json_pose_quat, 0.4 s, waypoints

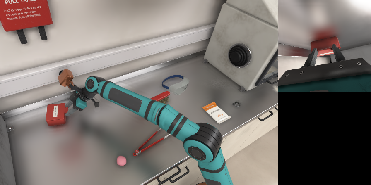R 576 -851 53, 67 -22 -70, 31 95 0, 50. Camera 650 -107 876, -41 -58 -70, -86 51 7
{"arm": {"position": [0.576, -0.851, 0.053], "rotation": [0.380, 0.144, 0.912, -0.062], "gripper": 0.050}}

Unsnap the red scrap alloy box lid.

{"arm": {"rotation": [0.379, 0.144, 0.912, -0.061], "gripper": 0.046}}
